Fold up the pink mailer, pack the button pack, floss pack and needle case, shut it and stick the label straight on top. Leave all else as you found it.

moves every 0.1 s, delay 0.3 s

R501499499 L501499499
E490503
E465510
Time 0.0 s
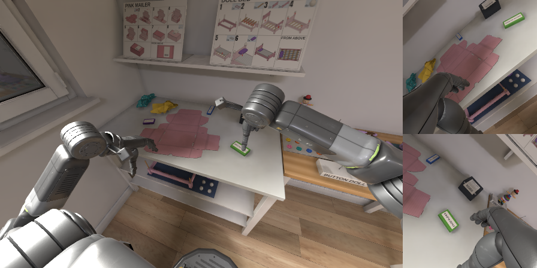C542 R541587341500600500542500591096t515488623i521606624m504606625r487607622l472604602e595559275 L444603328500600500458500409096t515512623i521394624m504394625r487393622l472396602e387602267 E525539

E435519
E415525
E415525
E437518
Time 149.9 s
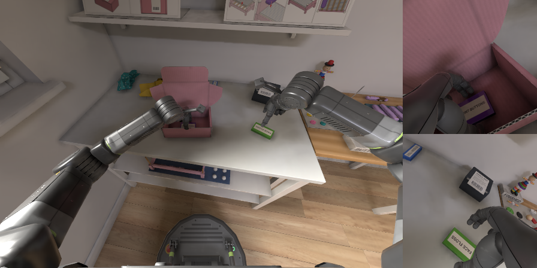C553 R569600349491600500548504588074t515503624i524591626m507591625r490541566l479539559e621565276 L485621357514599500501500400061t515491624i524416625m507416625r490459565l479461559e414593290 E500546

L498447495500501500500
L494449493500502499500
L476463491499504495500
L457478489499507492500e457493479
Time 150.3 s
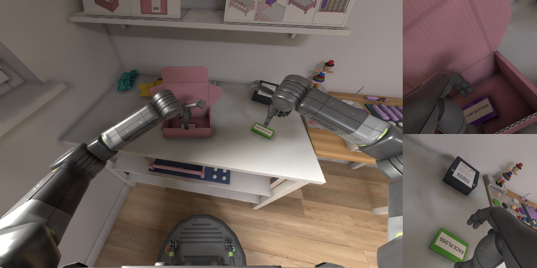C553 R574603350500600500561500579074t515503624i524591626m507591625r490541566l479539559e618566278 L485613356514599500501500400061t515491624i524416625m507416625r490459566l478461560e413589292 E500546

L446486488498509490500
L445486488498510489500
L448485489498510489500
R501499499 L448485489498510489500
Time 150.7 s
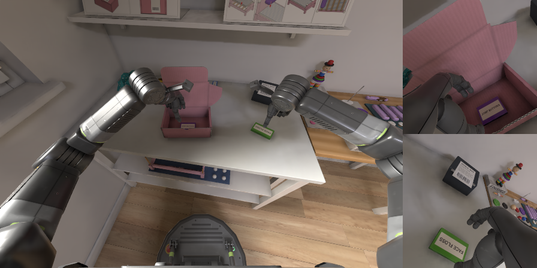C553 R573603350500600500561500580074t515503624i524591626m507591625r490541566l479539559e618566279 L473596352521598498494499400061t515491624i524416625m507416625r490459566l478461560e399582287 E500546

L448486489498509490500
L448486489498509490500
L448486489498509490500
L451486489498509490500
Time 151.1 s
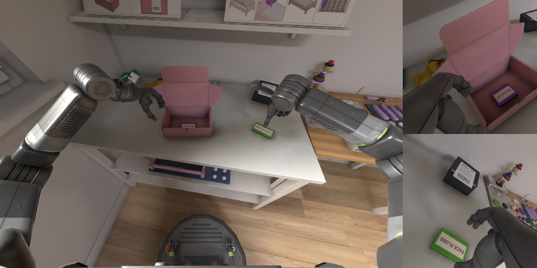C553 R574603350500600500560500580074t515503624i524591626m507591625r490541566l479539559e618566279 L455591348534594492481499402061t515491624i524416625m507416625r490459566l478461560e386581275 E500546

L469491492499506493500
hold
hold
hold
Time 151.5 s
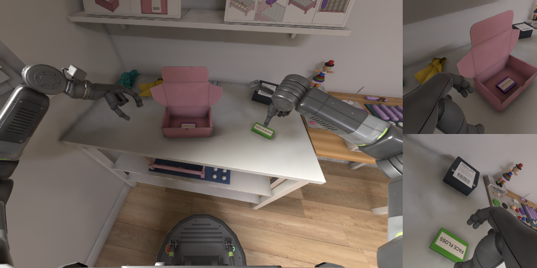C553 R574603350500600500560500580074t515503624i524591626m507591625r490541566l479539559e618566279 L434585344545588485469500405061t515491624i524416625m507416625r490459566l478461560e377577263 E500546

hold
hold
L501499499
L502500499
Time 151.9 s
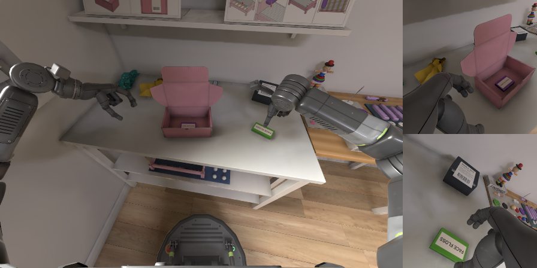C553 R574603350500600500561500580074t515503624i524591626m507591625r490541566l479539559e618566279 L431585343547587484467500406061t515491624i524416625m507416625r490459566l478461560e376577262 E500546

hold
hold
hold
R502520501
R503539502
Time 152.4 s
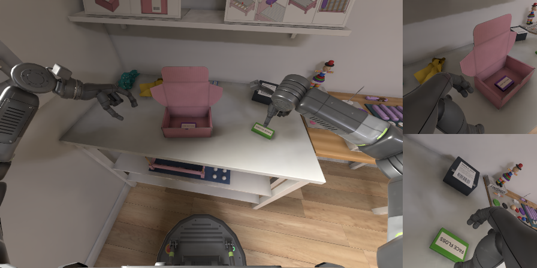C553 R574603350500600500560500580074t515503624i524591626m507591625r490541566l479539559e618566279 L432585343547587484467500406061t515491624i524416625m507416625r490459566l478461560e376577262 E500546

R503542501500499500500
R502530501
R501522500e500505498 L500498499
R499517499
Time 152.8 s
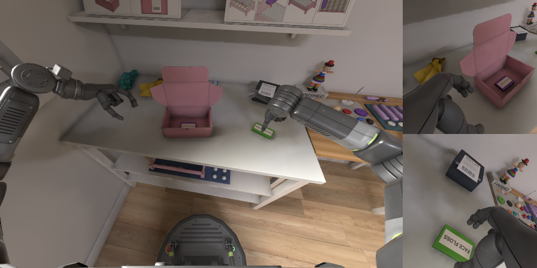C553 R575615351500600499560500580074t515503624i524591626m507591625r490541566l479539559e618571277 L432585343547587484467500406061t515491624i524416625m507416625r490459566l478461560e376577262 E500546

R500510499
hold
hold
hold
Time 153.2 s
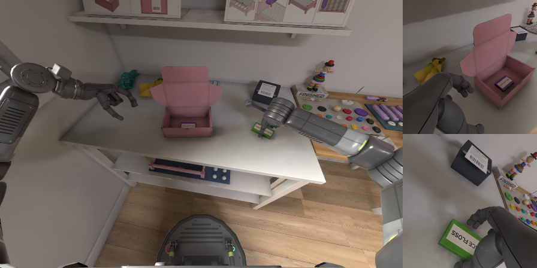C553 R575623351500600500560500580074t515503624i524591626m507591625r490541566l479539559e618572277 L432585343547587484467500406061t515491624i524416625m507416625r490459566l478461560e376577262 E500546

hold
hold
R501498499
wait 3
Rt500506500i500496500m500494500
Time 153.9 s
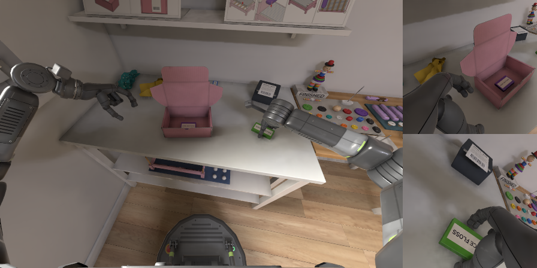C553 R575623351500600500560500580074t515503624i524591626m507591625r490541566l479539559e618573276 L432585343547587484467500406061t515491624i524416625m507416625r490459566l478461560e376577262 E500546

Rt500511500i500490500m500489500
Rt500512500i500489500m500488500
Rt500504500i500491500m500495500
Rt500503500m500496500
Ri500500499m500499500
R500499499t501508499i499499499m500497499r500500497l500500498
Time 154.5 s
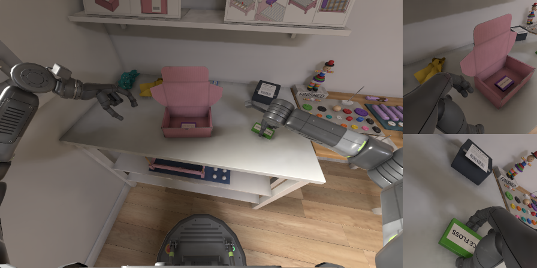C553 R575623351500600500560500580055t515512624i524582626m507581625r490541566l479539559e618573276 L432585343547587484467500406061t515491624i524416625m507416625r490459566l478461560e376577262 E500546

Rt501509499
Rt500509499i500495500m499495499r500500497l501500497
Ri500494500r500500497
Rm500494500r500500497l501501498
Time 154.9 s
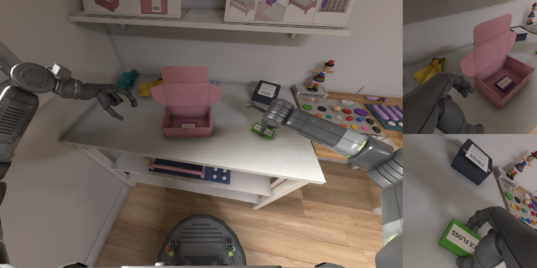C553 R575623351500600500560500580052t515513624i524580625m507580625r490541565l479539559e618573276 L432585343547587484467500406061t515491624i524416625m507416625r490459566l478461560e376577262 E500546

Rr500500497l500500498
hold
Ri500496500r500501497l500500498
R500496499
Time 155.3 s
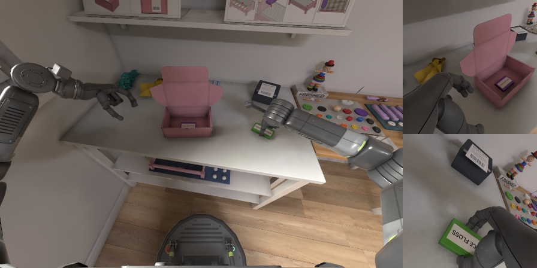C553 R575623351500600500560500580051t515514624i524579625m506579625r490541561l479540556e618573276 L432585343547587484467500406061t515491624i524416625m507416625r490459566l478461560e376577262 E500546

R500490499r500501498l500501498
R501476500
R501458500r499501498l500501499
R494451499500499500500
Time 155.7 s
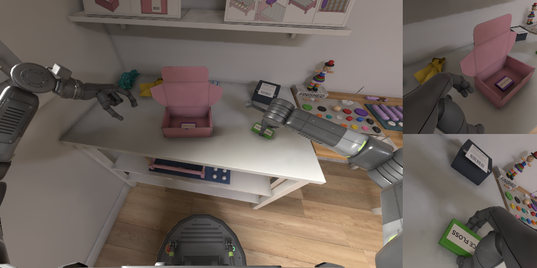C553 R575622351500600500560500580051t515514624i524579626m507579626r490541558l479540553e618573276 L432585343547587484467500406061t515491624i524416625m507416625r490459566l478461560e376577262 E500546

R483457499500497500500
R469472501500493500500e486490519
R455485502500490500500e479495523
R446494502500489500500e472500526
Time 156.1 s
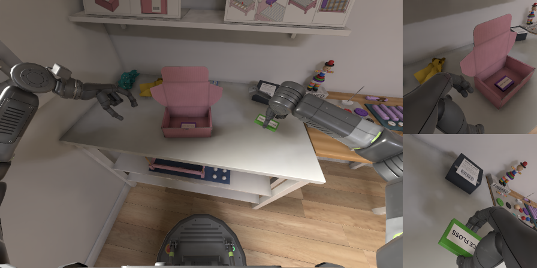C553 R573606351500600500559500581051t515514624i524579626m507579626r490542556l478541552e618568278 L432585343547587484467500406061t515491624i524416625m507416625r490459566l478461560e376577262 E500546

R442497502500488500500e468503527
R442497502500488500500e466503526
R443496502500488500500e465501524
R444495502500488501500e464500522
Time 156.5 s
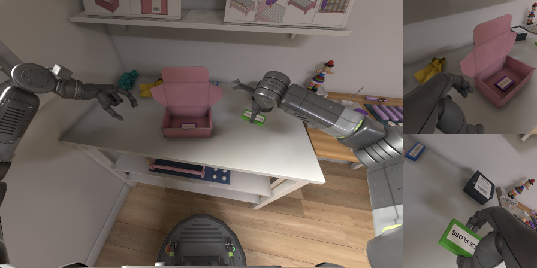C553 R554601352500600500547500588051t515514624i524579626m507579626r490542556l478541552e610566287 L432585343547587484467500406061t515491624i524416625m507416625r490459566l478461560e376577262 E500546

R444496502500488501500e463500520
R444497502500488500500e461499519
R443496502501488500500e459497517
R444496502501488501500e459497514
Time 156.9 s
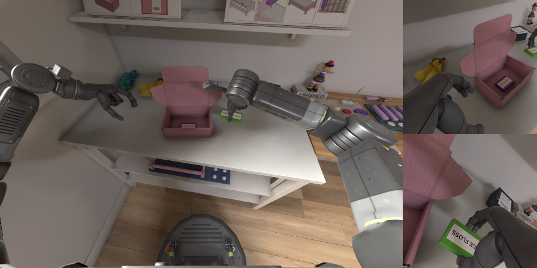C553 R530600353500600499531500595051t515514624i524579626m507579626r490542556l478541552e596566297 L432585343547587484467500406061t515491624i524416625m507416625r490459566l478461560e376577262 E500546

R444496502500488501500e458496512
R444497502500488501500e457496510
R444496501501488500500
R457496501501490500500
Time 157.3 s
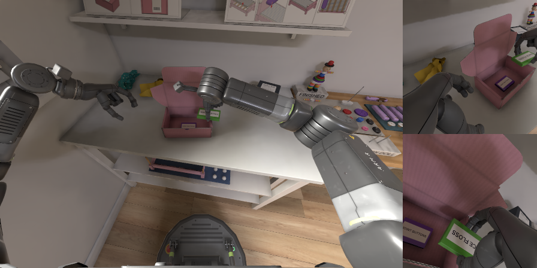C553 R506599355501600500515500599051t515514624i524579626m507579626r490542556l478541552e579566304 L432585343547587484467500406061t515491624i524416625m507416625r490459566l478461560e376577262 E500546

R479497500
hold
hold
R502499499500500501500
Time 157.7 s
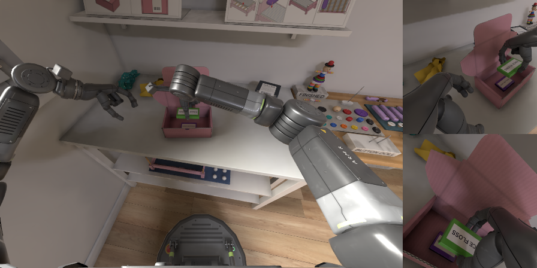C553 R486598356501600500499500600051t515514624i524579626m507579626r490542556l478541552e562564308 L432585343547587484467500406061t515491624i524416625m507416625r490459566l478461560e377577262 E500546

R501502499
R501519501
R501537502
R501542502500499500500
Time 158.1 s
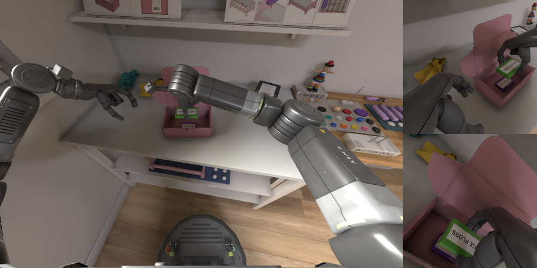C553 R486598356500600500499500600051t515514624i524579626m507579626r490542556l478541552e561564308 L432585343547587484467500406061t515491624i524416625m507416625r490459566l478461560e376577262 E500546

R501535501e501515496
R501526500
R501519499
R501509499
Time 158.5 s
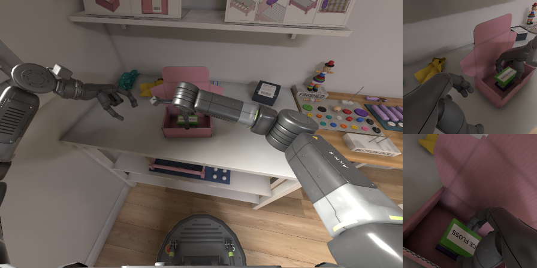C553 R486612357500600500498500600051t515514624i524579626m507579626r490542556l478541552e562570306 L432585343547587484467500406061t515491624i524416625m507416625r490459566l478461560e376577262 E500546

hold
R501499499
hold
hold
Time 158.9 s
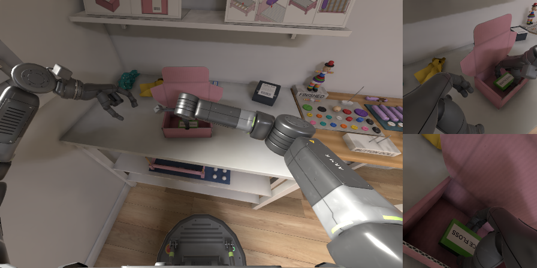C553 R486619357500600500498500600051t515514624i524579626m507579626r490542556l478541552e562574305 L432585343547587484467500406061t515491624i524416625m507416625r490459566l478461560e376577262 E500546

R501498499t500504500i500498500m500497499
R501497499t501500500i500499500m500499500
R501496499t500499500i500501500m500501500
R501493499t500499500i500502500m500502500
R501474498t500499500i500503500m500503500
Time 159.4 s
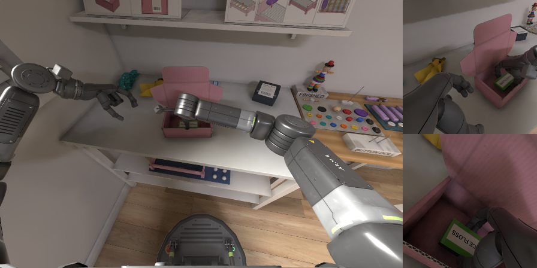C553 R486619357500600500498500600051t515513624i524579626m507579626r490542556l478541552e562574305 L432585343547587484467500406061t515491624i524416625m507416625r490459566l478461560e376577262 E500546

R503455496t500498500i500503500m500503500
R512453495500497500500t500495500i500505500m500506500r500500503l500499502
R524465495500494500500t500496500r500499504l501497503e525482502
R541480498500490500500r501497504l501498505
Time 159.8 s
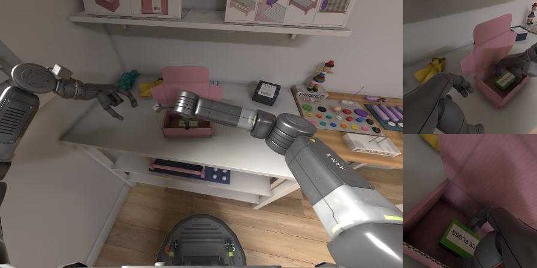C553 R486612356500600500498500600056t515511624i524582626m507582626r490542556l478541552e562570306 L432585343547587484467500406061t515491624i524416625m507416625r490459566l478461560e376577262 E500546

R553491499500487500500r500499505
R559496500499486500500r500500504
R558497500499485500500r500501503l500500502
R558497500500485500500r500500502e554497475
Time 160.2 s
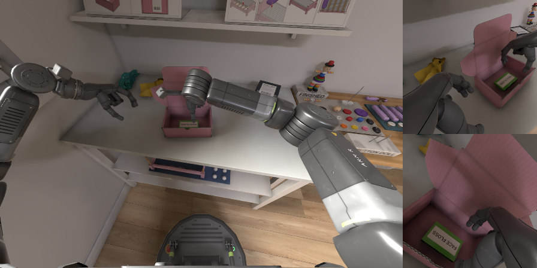C553 R495599355500600500490500600064t515507624i524586626m507587626r490541560l479539555e573565306 L432585343547587484467500406061t515491624i524416625m507416625r490459566l478461560e377577262 E500546

R557497501500486500500r500500502l500500502e549495473
R552496510500486500500e537495477
R545496522500485500500
R537496536500485500500
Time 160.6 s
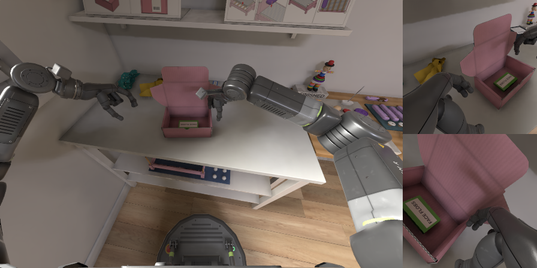C553 R519599355501600500469500595065t515507624i524586626m507587626r490541564l478539558e596566297 L432585343547587484467500406061t515491624i524416625m507416625r490459566l478461560e376577262 E500546

R531495545500486500500
R528496549500486500500
R526495546501486500500
R517496529501491500500
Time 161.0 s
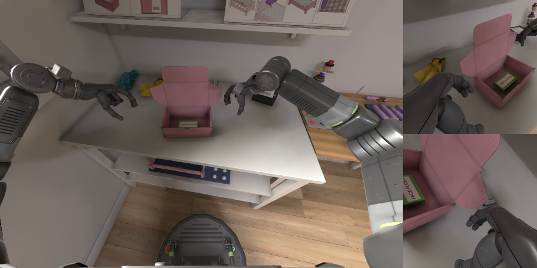C553 R538597364500600500450500587065t515507624i524586626m507587626r490541566l478539559e606564291 L432585343547587484467500406061t515491624i524416625m507416625r490459566l478461560e376577262 E500546

hold
hold
hold
R501500499
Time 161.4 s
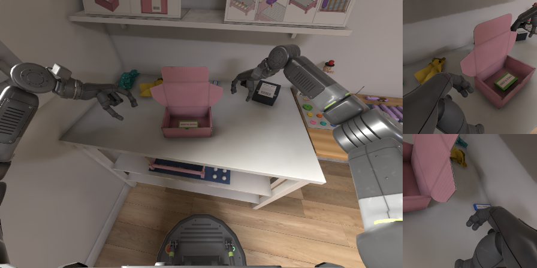C553 R547596382500600500436500577065t515507624i524586626m507587626r490541566l478539559e599562296 L432585343547587484467500406061t515491624i524416625m507416625r490459566l478461560e376577261 E500546

R502500499
L502499500 B500500501
R503499497 L503499500500501500500 B500500502
R504499497 L504499500 B501500504
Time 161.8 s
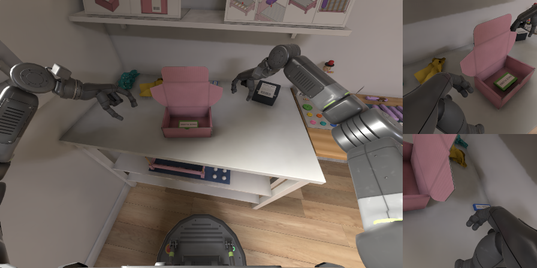C553 R548596382500600500436500577065t515507624i524586626m507587626r490541566l478539559e599562296 L432585343547587484467500406061t515491624i524416625m507416625r490459566l478461560e376577262 E500546

R506499496500501500500 L504498500500501500500 B501500505
R507499496 L505498501 B501499506
R509499496500502500500 L506499501500502501500 B501499506
R510498495500502500500 L508499501 B502499508
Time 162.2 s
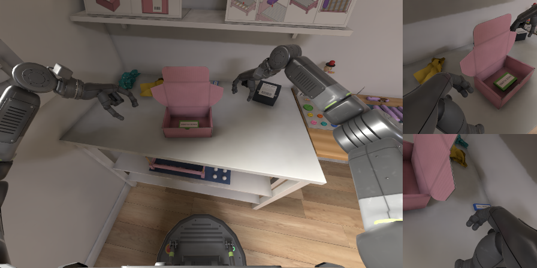C553 R549596381500600500436500577065t515507624i524586626m507587626r490541566l478539559e600562296 L433585343547587483466500406061t515491624i524416625m507416625r490459566l478461560e376577263 E500546

R510499494500502500500 L509499501500502500500 B502500509
R511499494500502500500 L509499502500502500500 B502499510
R513499493500502500500 L509499502500502500500 B502499511
R514498492500502500500 L511498502500502500500 B502499512
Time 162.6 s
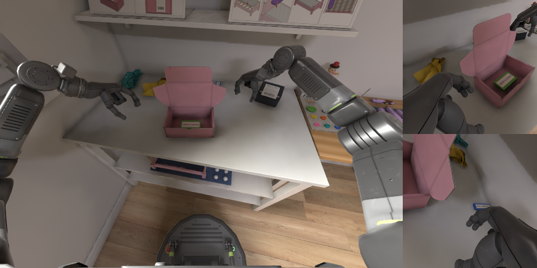C553 R552596380500600500438500578065t515507624i524586626m507587626r490541566l478539559e602562294 L435585344546587482464500407061t515491624i524416625m507416625r490459566l478461560e378577265 E500546

R515499491500503500500e512497491 L512498503500503500500 B502499513
R515499491500503500500 L512499503500503500500 B502499514
R516499490500503500500 L513499503501503500500 B503499515
R517500489500503500500 L514499503500503500500 B503499516
